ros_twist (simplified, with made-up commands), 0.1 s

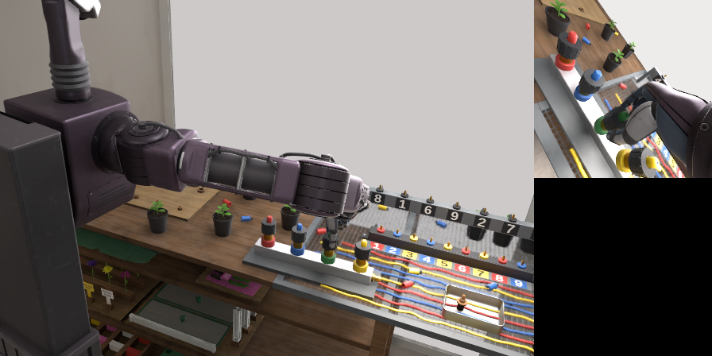R 454 -372 116, -1 0 -100, 84 54 -1, 29, tips 13 11 105, 13 68 106, 5 37 62, -8 34 55, -18 32 49. Base. Camera -481 -747 773, 76 46 -45, 54 -84 5

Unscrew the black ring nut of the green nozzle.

twist: {linear: {x: 0.000, y: 0.000, z: 0.000}, angular: {x: -0.01, y: 0.00, z: -1.11}}
gripper: {position: 0.029}
thumb: {thumb_x: 0.000, thumb_y: 0.000, thumb_z: 0.000}
index: {index_x: 0.000, index_y: 0.000, index_z: 0.000}
middle: {middle_x: 0.000, middle_y: 0.000, middle_z: 0.000}
ring: {ring_x: 0.000, ring_y: 0.000, ring_z: 0.000}
little: {little_x: 0.000, little_y: 0.000, little_z: 0.000}
cmd_vel: {linear: {x: 0.000, y: 0.000}, angular: {z: 0.00}}
